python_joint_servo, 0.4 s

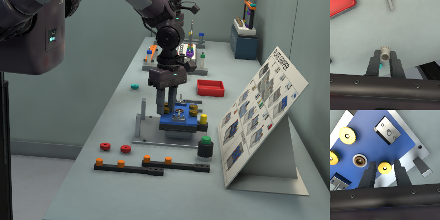R joints 127 14 -133 99 -52 30 -152, 490 -76 82, 0 0 -100, -58 -81 0, 33. L joints 147 53 -136 110 -82 30 116, 441 305 183, 0 0 -100, -35 -94 0, 17. Torso joints 678. Base. Camera 653 -1411 525, -12 94 -32, 99 14 6
right.servo_j([2.219, 0.239, -2.314, 1.736, -0.915, 0.529, -2.654])
right.gripper.move(0.033)
left.servo_j([2.559, 0.923, -2.378, 1.923, -1.437, 0.517, 2.016])
left.gripper.move(0.017)
torso.move(0.678)
base.move(0.000, 0.000, 0.000)

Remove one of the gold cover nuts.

right.servo_j([2.162, 0.278, -2.233, 1.718, -1.016, 0.492, -2.215])
left.gripper.move(0.000)
